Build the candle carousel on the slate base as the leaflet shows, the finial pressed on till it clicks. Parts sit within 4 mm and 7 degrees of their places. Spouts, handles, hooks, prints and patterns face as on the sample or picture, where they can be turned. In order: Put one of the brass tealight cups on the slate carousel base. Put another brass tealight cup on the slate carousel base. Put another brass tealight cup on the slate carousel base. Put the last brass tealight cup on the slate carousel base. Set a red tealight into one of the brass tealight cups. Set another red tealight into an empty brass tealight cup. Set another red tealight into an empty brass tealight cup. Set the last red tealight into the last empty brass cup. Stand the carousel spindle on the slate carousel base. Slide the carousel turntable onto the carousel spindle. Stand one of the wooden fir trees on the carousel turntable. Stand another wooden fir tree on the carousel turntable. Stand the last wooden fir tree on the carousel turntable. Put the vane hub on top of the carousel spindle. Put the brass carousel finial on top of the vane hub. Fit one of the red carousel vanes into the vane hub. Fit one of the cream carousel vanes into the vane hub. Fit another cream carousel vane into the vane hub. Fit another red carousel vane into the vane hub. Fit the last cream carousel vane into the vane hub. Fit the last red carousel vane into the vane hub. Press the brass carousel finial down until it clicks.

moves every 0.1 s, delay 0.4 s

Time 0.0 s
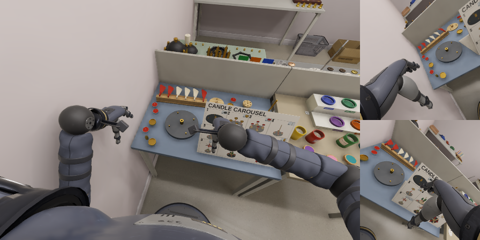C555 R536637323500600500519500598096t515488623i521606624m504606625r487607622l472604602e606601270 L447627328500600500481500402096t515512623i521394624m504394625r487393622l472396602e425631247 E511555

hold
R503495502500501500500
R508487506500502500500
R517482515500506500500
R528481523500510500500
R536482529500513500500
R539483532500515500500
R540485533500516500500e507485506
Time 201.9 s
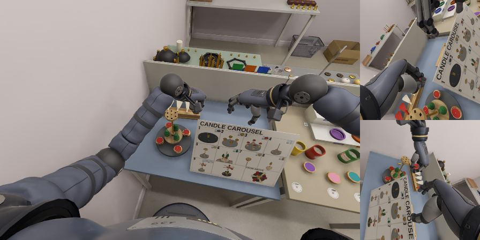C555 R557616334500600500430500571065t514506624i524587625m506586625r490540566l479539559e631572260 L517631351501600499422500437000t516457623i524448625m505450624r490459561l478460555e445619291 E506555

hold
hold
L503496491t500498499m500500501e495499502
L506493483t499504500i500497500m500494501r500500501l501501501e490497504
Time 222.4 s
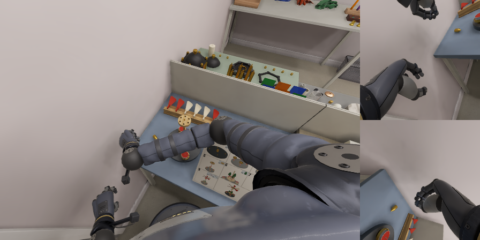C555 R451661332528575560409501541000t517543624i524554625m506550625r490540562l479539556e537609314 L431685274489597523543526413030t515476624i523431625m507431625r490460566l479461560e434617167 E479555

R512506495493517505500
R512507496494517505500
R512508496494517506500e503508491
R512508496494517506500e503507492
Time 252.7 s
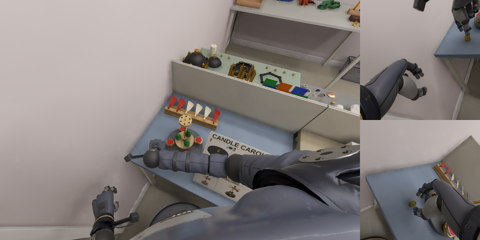C555 R469691328500600500493500600033t515523624i523570626m506572625r490540566l478539560e550628289 L430685274489597523543526413030t515476624i523431625m507431625r490460566l479461560e434616167 E479555

R499511500
R499514500
R500514500
R500514499
R500513499
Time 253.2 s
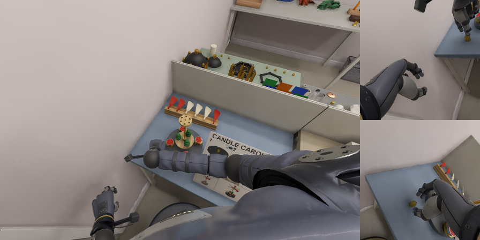C555 R469692328500600500493500600033t515523624i523570626m506570626r490540566l478539560e550628289 L430685274489597523543526413030t515476624i523431625m507431625r490460566l479461560e434616167 E479555

R500509500
hold
hold
Rt500501500i500498500m500498500
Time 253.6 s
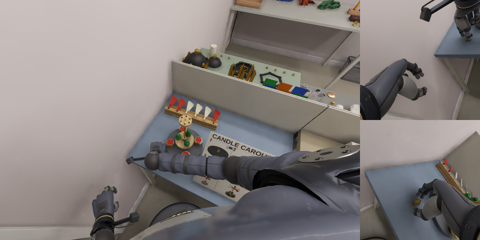C555 R469699328500600500493500600033t515523624i523570626m506570626r490540566l478539560e547628287 L430685274489597523543526413030t515476624i523431625m507431625r490460566l479461560e434616167 E479555

Rt500505500i500494500m500494500
hold
Rt500504500i500494500m500494500
Rt500504500i500494500m500494500
Rt500504500i500494500m500494500
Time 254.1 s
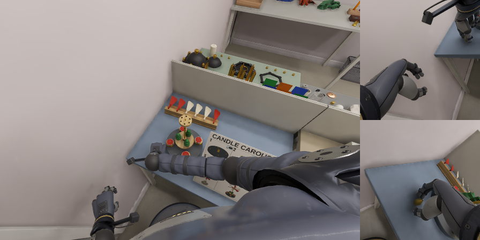C555 R469700328500600500493500600031t515523624i523569626m506569626r490540566l478539560e547628287 L430685274489597523543526413030t515476624i523431625m507431625r490460566l479461560e434616167 E479555

Rt500504500i500494499m500494499
Rt500499500i500494499m500499499
Rt500505499i500497499m500497499
Rt501514496i499496498m500494497r500501498l501501498
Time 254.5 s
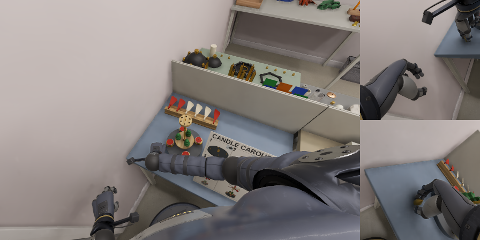C555 R469700328500600500493500600016t515529624i524560626m506561626r490540566l478539560e547628287 L430685274489597523543526413030t515476624i523431625m507431625r490460566l479461560e434616167 E479555

Rt502519495i498494498m500492497r501500497
R500492500500499500500t502515496i499494498m500493497l501501497
R500481500500498500500r500500497
R501468500500495500500i499493497m499492496r500500497l500500498e513496511
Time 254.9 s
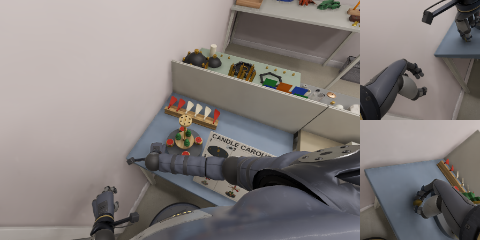C555 R469700328500600500493500600014t515529625i524557625m506559625r490540566l478539560e547628287 L430685274489597523543526413030t515476624i523431625m507431625r490460566l479461560e434616167 E479555

R501458500500491500500t501515495r500500497l500500498e518493516
R502452501500488500500t501517494i498492497m499491496r500500497l500500498e520492517
R503449502500487500500t502519493i498491497m500490496l500501498e519490518
R505448503500487500500r500501497l500501498e519488520
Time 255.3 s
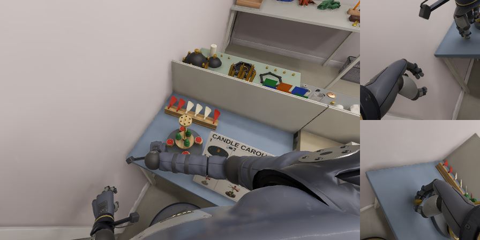C555 R469695328500600500491500600012t515531624i524557625m507559626r490540562l479540556e549628287 L430685274489597523543526413030t515476624i523431625m507431625r490460566l479461560e434616167 E479555

R507448503500487500500l500501498e518486521
R509449504500486499500l500501498e518485522
R511450506499486499500m499489495r499501499e518482522
R515451508499487500500e521480522
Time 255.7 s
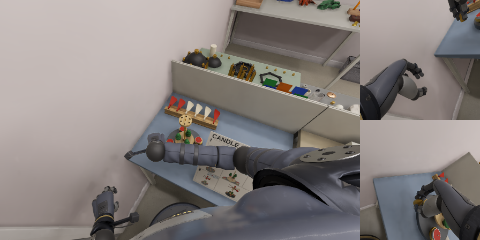C555 R470674329500600500474500597012t516532624i524557625m507559626r490540559l479541554e557625294 L430685274489597523543526413030t515476624i523431625m507431625r490460566l479461560e434617167 E479555

R520453510500487500500
R525460512500487500500r500502499
R529467514499488500500
R534475516499488500500
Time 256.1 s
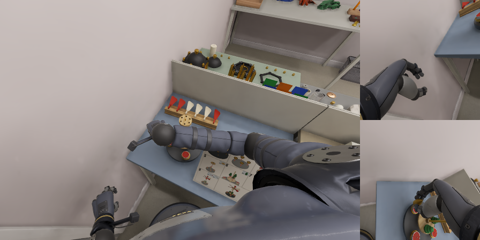C555 R475649331500600500453500588011t516532624i525557625m507559626r490542557l478542551e567616306 L430685274489597523543526413030t515476624i523431625m507431625r490460566l479461560e434617167 E479555

R539481518500487500500
R541485519500487500500
R540488519500488500500
R532494516500491500500
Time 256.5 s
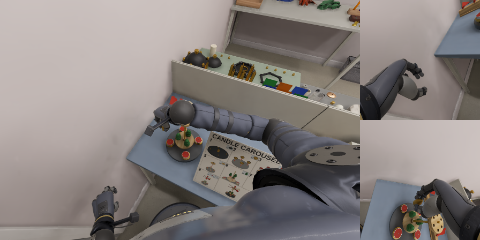C555 R488635337500600500437500578011t516532624i525557625m507559626r490543556l478542551e582605311 L430685274489597523543526413030t515476624i523431625m507431625r490460566l479461560e434616167 E479555

R522501511500495500500
R512503506
hold
R500501500499500500500
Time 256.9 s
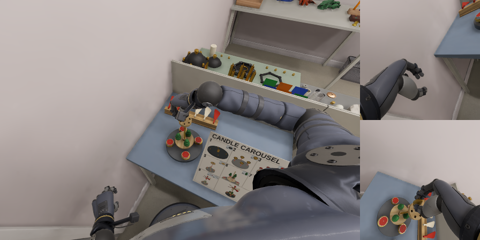C555 R502630344500600501426500567011t516532624i525557625m507559626r490543556l478542551e596595310 L430685274489597523543526413030t515476624i523431625m507431625r490460566l479461560e434617167 E479555

hold
hold
hold
hold
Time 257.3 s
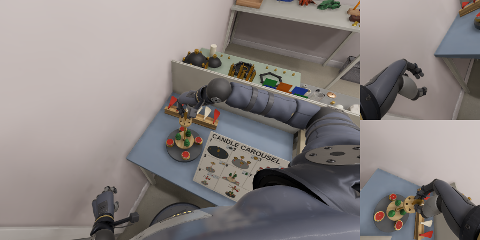C555 R507630346500600500424500565011t516532624i525557625m507559626r490543556l478542551e603591308 L430685274489597523543526413030t515476624i523431625m507431625r490460566l479461560e434616167 E479555

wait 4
R500501499502500501500t503527489i496486494m498485492
R500503499503500502500t504530487i496485493m498483491
R500504499503500502500t504531486i496483493m499482491
R500504499502500502500
R500504500t503532486
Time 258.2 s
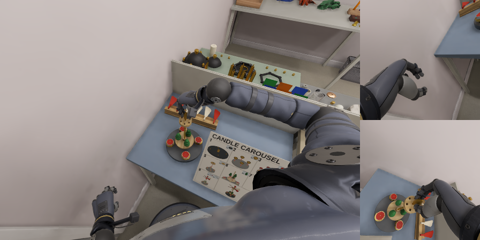C555 R507631346500600500424500565011t516532624i524557625m507559626r490543556l478542551e603591308 L430685274489597523543526413030t515476624i523431625m507431625r490460566l479461560e434616167 E479555

R500503500
R500503500
R500503500t501526490i498488495m496486493l500500499
R500504500t501524491i499489496m496487493
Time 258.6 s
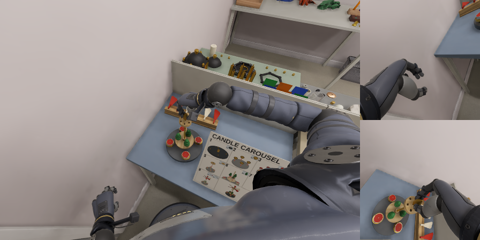C555 R507632346497600504424496564011t517532624i523557625m509558626r490543556l478542551e604591306 L430685274489597523543526413030t515476624i523431625m507431625r490460566l479461560e434617167 E479555

R500505500m497487494
R500506500
R500506500
R501506500
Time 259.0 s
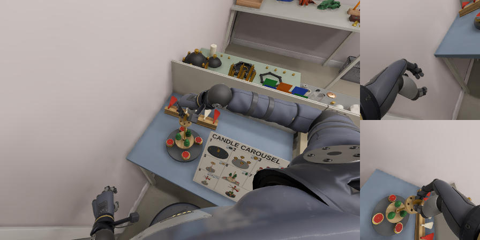C555 R507634346497600504424495564011t516531624i523557625m507558626r490543556l478542551e604592306 L430685274489597523543526413030t515476624i523431625m507431625r490460566l479461560e434616167 E479555

R501506500
R502508500t502526490i497487495m499485493
R502510500t503529488i496486494m499484492
R502512500t503532486i496485493m499482491
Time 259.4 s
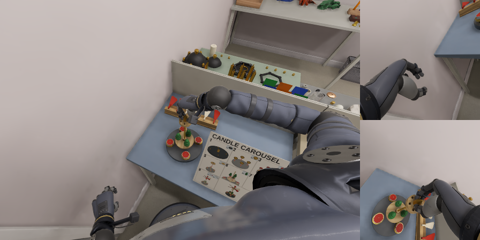C555 R507636346497600504424495564011t516532624i525557625m506558626r490543556l478542550e604592305 L430685274489597523543526413030t515476624i523431625m507431625r490460566l479461560e434617167 E479555

R503513500
R503514500499500499500i497484493m499483491
hold
R502513500
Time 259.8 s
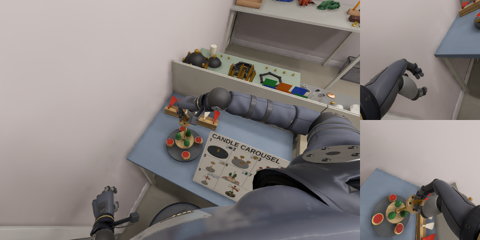C555 R507637347496600505424494564010t516532624i524556625m506558625r490543556l478542550e604593305 L430685274489597523543526413030t515476624i523431625m507431625r490460566l479461560e434617167 E479555

hold
hold
hold
R502506500
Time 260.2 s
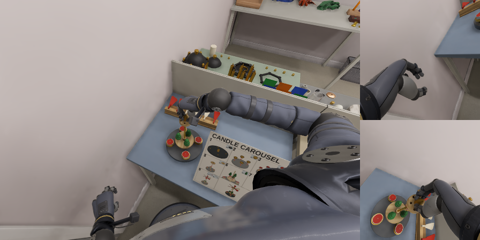C555 R507637347496600505423494564008t515534623i526553624m504559625r490543556l478542550e604593305 L430685274489597523543526413030t515476624i523431625m507431625r490460566l479461560e434617167 E479555

R501503500e501497502
R500500501
R500497501
R499494499
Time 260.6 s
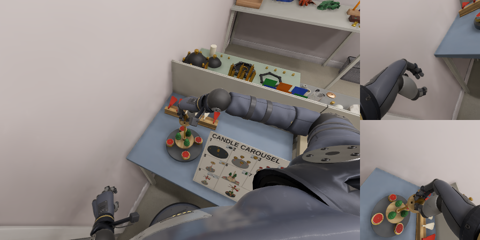C555 R507638347496600505423494564006t516535623i526553624m504560625r490543556l478542550e604593305 L430685274489597523543526413030t515476624i523431625m507431625r490460566l479461560e434617167 E479555

R498492499t502522492i496492497m501484493
R499494499t501519493i496493497m502485493
hold
hold
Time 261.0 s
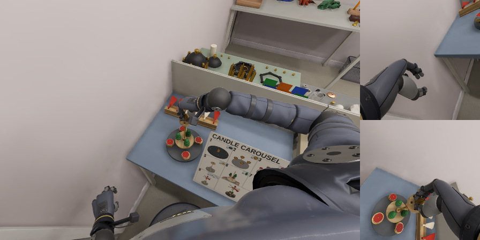C555 R507637346497600504424495564006t516535623i526553624m504560626r490543556l478542550e604592305 L430685274489597523543526413030t515476624i523431625m507431625r490460566l479461560e434616166 E479555

hold
hold
hold
Rt503521492i498493497m498483492
